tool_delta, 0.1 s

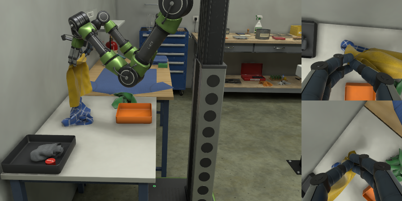R -394 349 1620, -31 95 0, 68 22 70, 0, tips 0 -5 145, 12 4 147, -12 5 147. L -396 350 1400, -31 95 0, 4 1 100, 0, tips 0 4 144, 12 -5 145, -12 -3 147. Base. Camera 686, 0 37 93, 100 -1 0

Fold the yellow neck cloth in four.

R507494471500500500501t500519489i500483492m500483491 L509499471t500482490i500513494m500516492 B500500500
